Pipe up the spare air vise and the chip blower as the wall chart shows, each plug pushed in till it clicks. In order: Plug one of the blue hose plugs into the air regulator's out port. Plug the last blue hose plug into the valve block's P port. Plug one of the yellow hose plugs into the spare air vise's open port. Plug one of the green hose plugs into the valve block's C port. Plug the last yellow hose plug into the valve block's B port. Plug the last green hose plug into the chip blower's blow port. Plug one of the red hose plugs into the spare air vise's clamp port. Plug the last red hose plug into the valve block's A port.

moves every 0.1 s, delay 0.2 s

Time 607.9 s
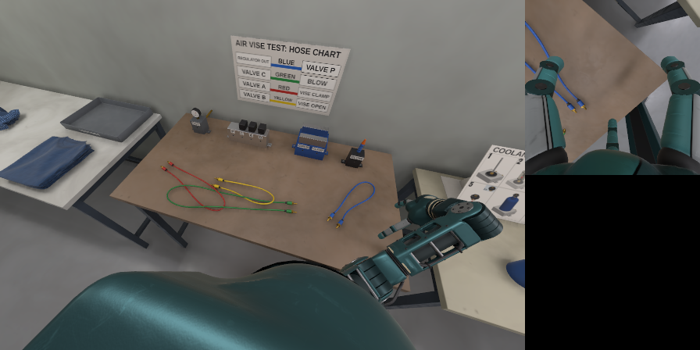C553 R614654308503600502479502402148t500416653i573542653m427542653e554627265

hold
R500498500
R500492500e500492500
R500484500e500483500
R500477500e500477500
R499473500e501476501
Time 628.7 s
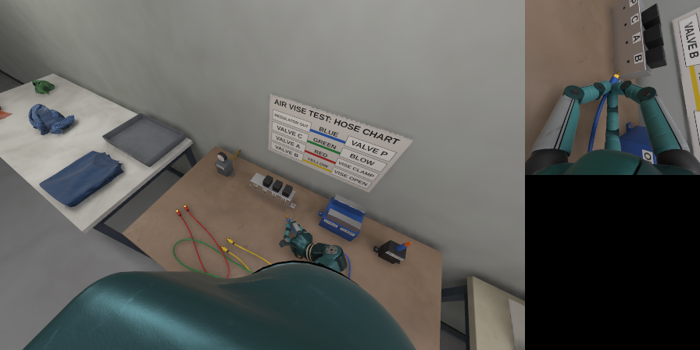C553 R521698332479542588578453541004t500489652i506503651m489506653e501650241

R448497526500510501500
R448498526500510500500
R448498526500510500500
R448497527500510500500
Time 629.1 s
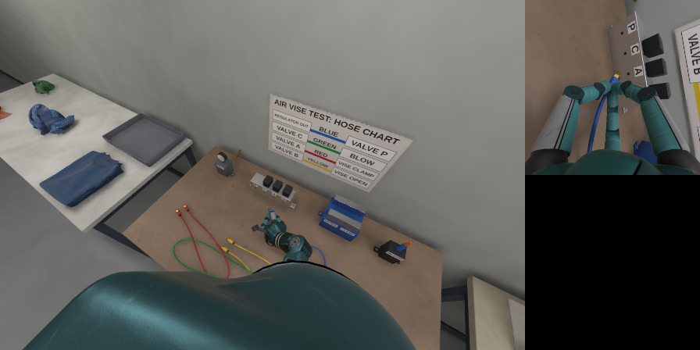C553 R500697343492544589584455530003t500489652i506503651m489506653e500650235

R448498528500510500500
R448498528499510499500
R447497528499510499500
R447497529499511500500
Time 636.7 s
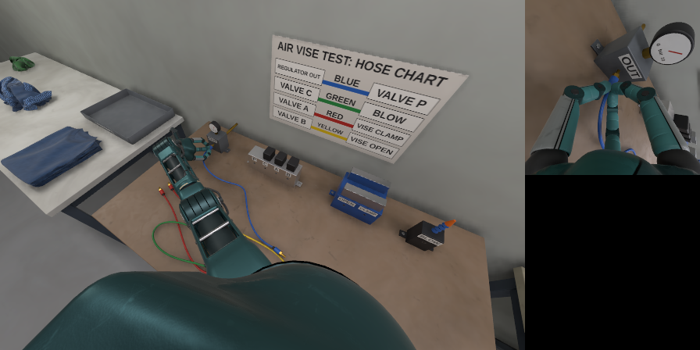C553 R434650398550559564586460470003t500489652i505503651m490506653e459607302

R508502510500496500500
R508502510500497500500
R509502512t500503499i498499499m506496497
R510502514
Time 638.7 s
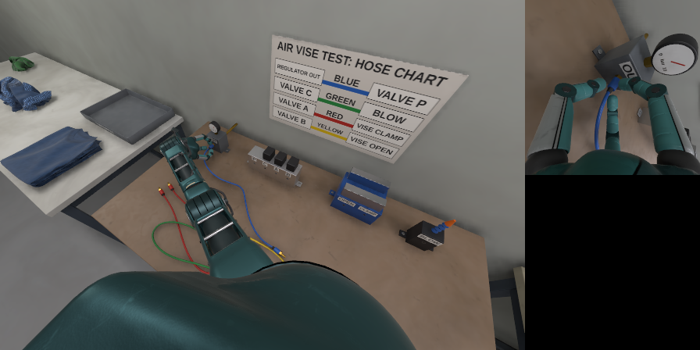C553 R435650400545559567588460476023t500480652i517510652m483510652e461609302

R506483483501506500500
R513479476501512500500
R523486472500516500500
R528495474500517499500
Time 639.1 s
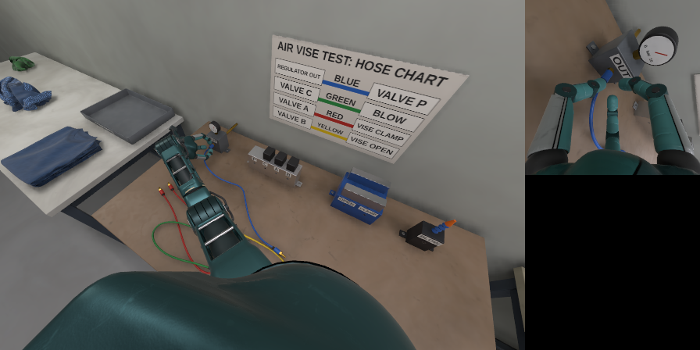C553 R438644393550559563586460468023t500480652i517510652m483510652e461615298

R524501480500514499500
R516502488500510499500
R508501494
R503500498500502499500
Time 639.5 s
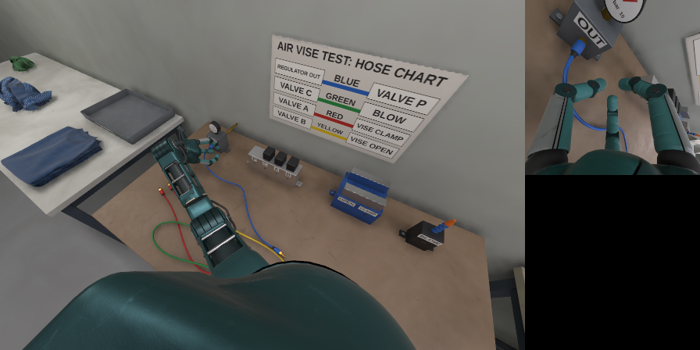C553 R447643384562559553578460452023t500480652i517510652m483510652e463620294

hold
hold
R500499500
R500495500e499495501
R500487500e500487501
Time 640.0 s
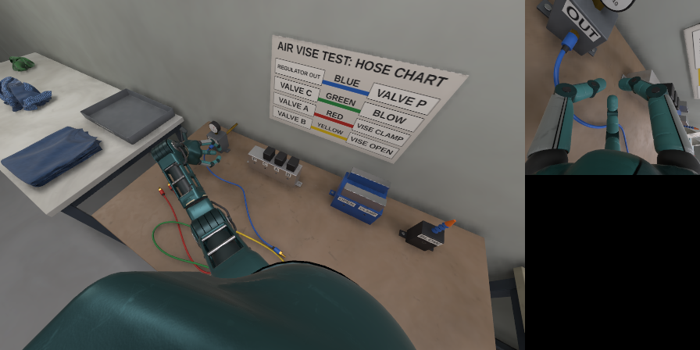C553 R448643384563558552577459451023t500480652i517510652m483510652e463620294

R500481500e500481501
R500482500e500482501
R500489500e500488500
hold
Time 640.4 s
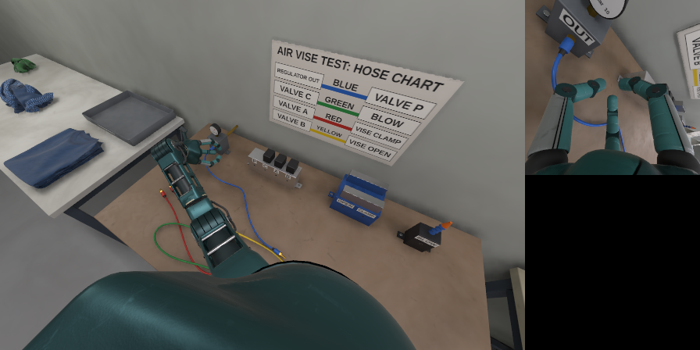C553 R448642384563558552577459451023t500480652i517510652m483510652e463619294

hold
hold
hold
B499500500
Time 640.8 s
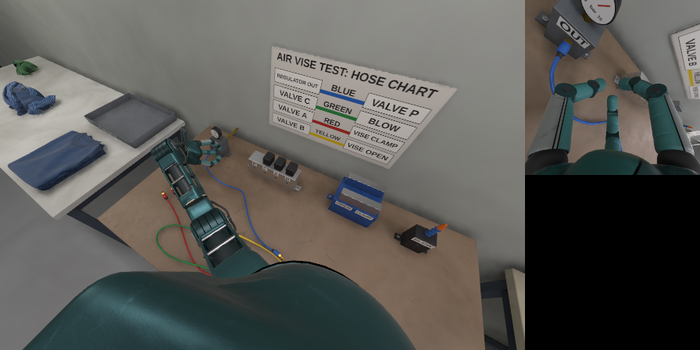C553 R448643384563558552577459451023t500480652i517510652m483510652e463620294

B492500500
B478500500
B462500499
B450500499
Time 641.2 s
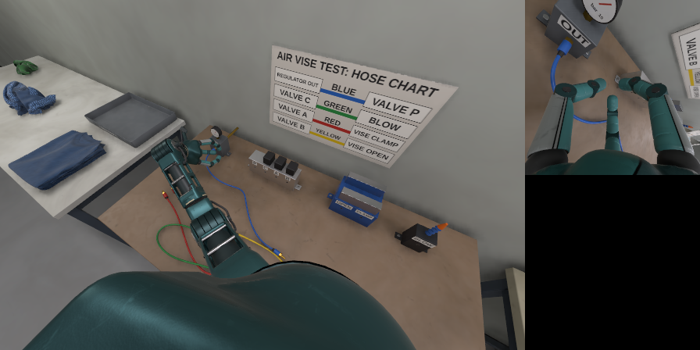C553 R447643383563558551577459451023t500480652i517510652m483510652e461619292

B444500499
B443500499
B448500499
B459500499
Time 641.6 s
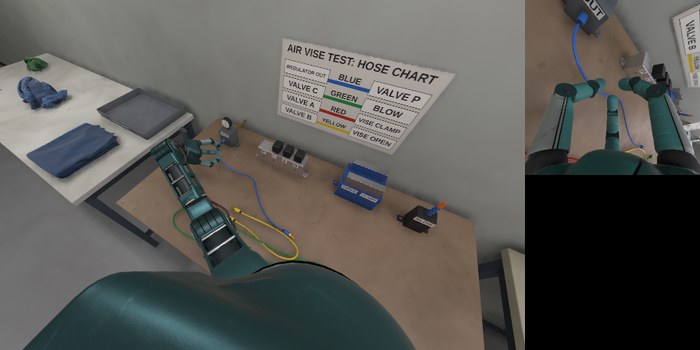C553 R448642384563558552577459451023t500480652i517510652m483510652e463620295

B473500499
hold
hold
hold
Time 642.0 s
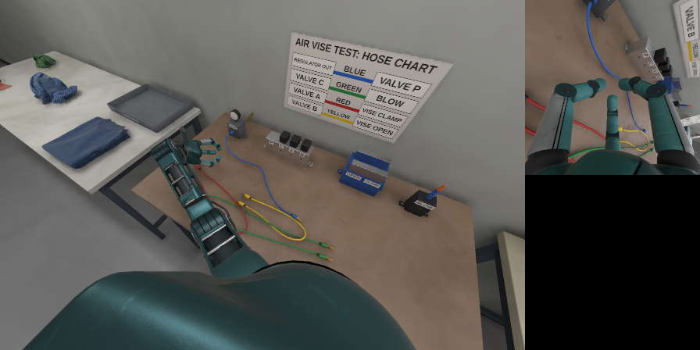C553 R448642385563558552577459451023t500480652i517510652m483510652e463620295

hold
hold
hold
hold
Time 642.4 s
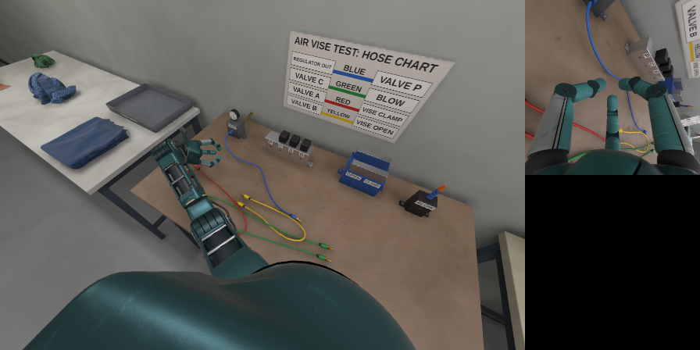C553 R448643384563558551577459451023t500480652i517510652m483510652e462619294

hold
R502501500
R506501496500503500500
R513501489500508500500
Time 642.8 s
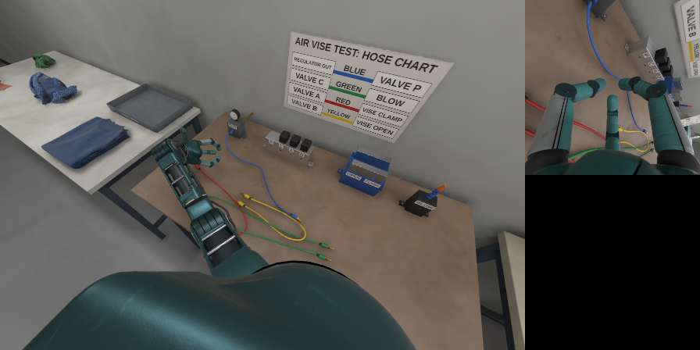C553 R448643384563558552577459451023t500480652i517510652m483510652e462620294

R524503481500514499500
R535505474500520499500
R542506470500524499500
R544505468501525499500
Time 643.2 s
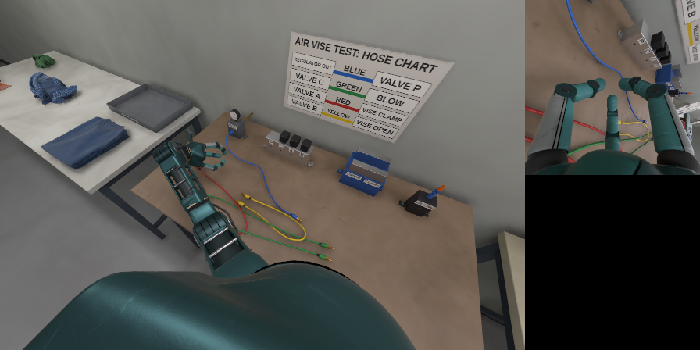C553 R458644376572558539567459438023t500480652i517510652m483510652e465623292

R545505467501525499500
R545506467500526499500
R545506467499526499500
R546506468499526498500
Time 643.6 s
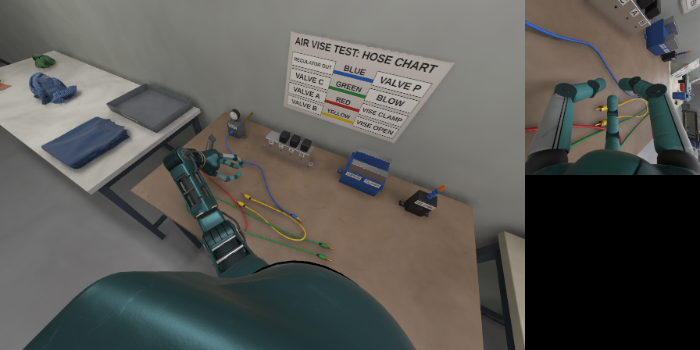C553 R476646362581557512540459418023t500480652i517510652m483510652e470629288

R546507468500526498500
R545508468500526499500
R545511468499525499500
R545515468499524499500
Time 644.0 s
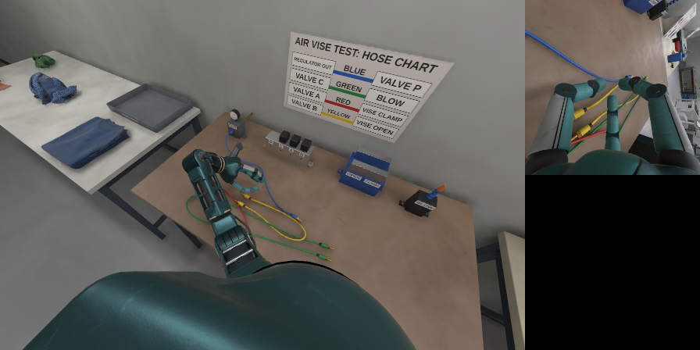C553 R495649347581556481507459409023t500480652i517510652m483510652e478633287

R540520471499522499500
R533522477500518499500
R522518485500512499500
R512513491500507499500
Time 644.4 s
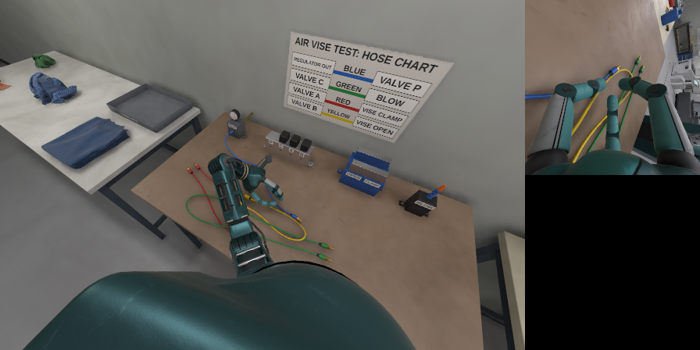C553 R511657334571555457478458412023t500480652i517510652m483510652e486637284

R505506496
hold
R500500500
hold
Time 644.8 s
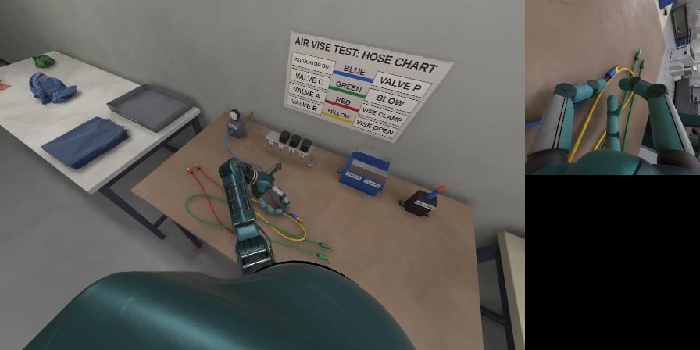C553 R515660332569554452473458413023t500480652i517510652m483510652e489638283

R500500500
R505500497
R510501493
R517501489500499501500
R521501487
R522504486
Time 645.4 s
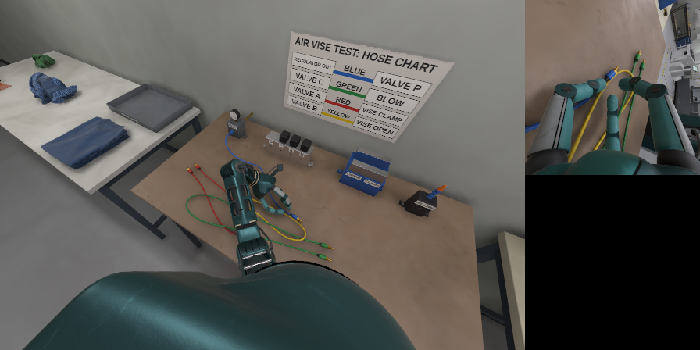C553 R518661330569555452473458413023t500480652i517510652m483510652e491640280

R519507488500500501500
R512508493
R506508497500499500500
R503506501
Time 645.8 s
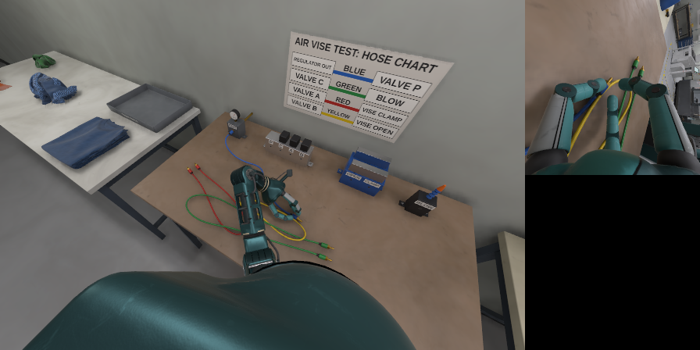C553 R526663325568556453474458413023t500480652i517510652m483510652e494643275

R504502505500498500500
R506500509501496500500
R509500511501495500500
R509500511500495500500
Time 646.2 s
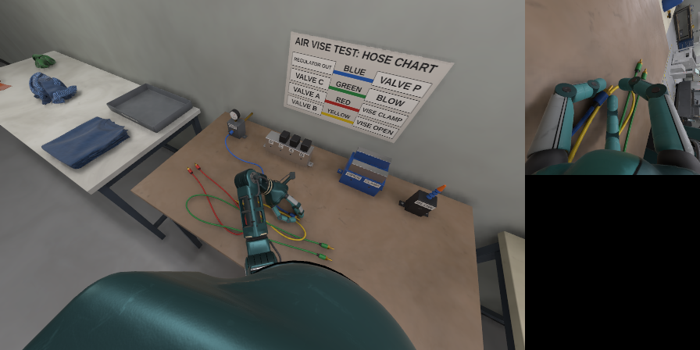C553 R528664326569556455476458412023t500480652i517510652m483510652e495643274

R508499510500496500500
R504499506500496500500
R500499503500497500500
R491499504
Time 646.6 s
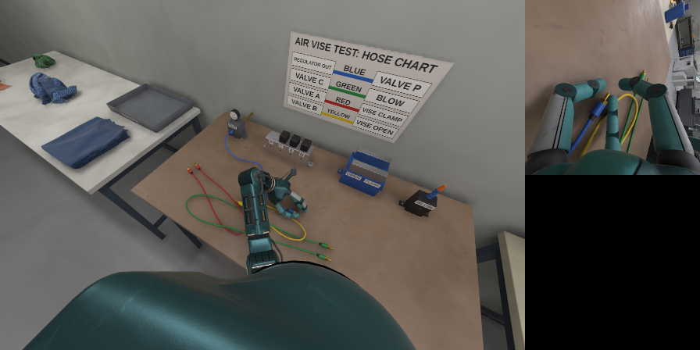C553 R531664330572556459482458411023t500480652i517510652m483510652e496643275

R485499507
R488499506
R495500503
hold
